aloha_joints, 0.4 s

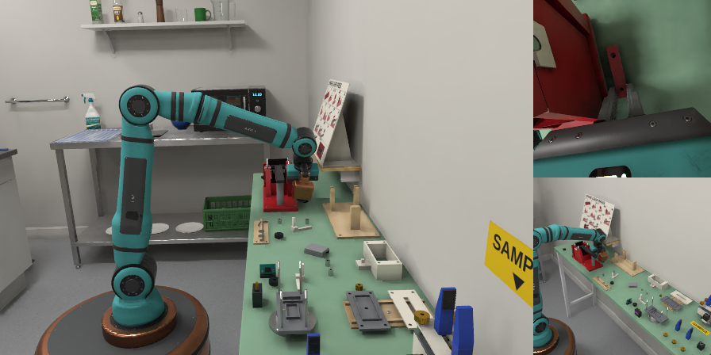R joints -20 3 108 22 67 91, 620 285 18, -7 35 -93, 98 18 0, 17. Camera 761 -1204 490, -17 95 -26, 98 17 -3
[-0.347, 0.056, 1.876, 0.389, 1.175, 1.589, 0.16]

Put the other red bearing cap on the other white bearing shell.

[-0.347, 0.051, 1.861, 0.385, 1.194, 1.599, 0.00]
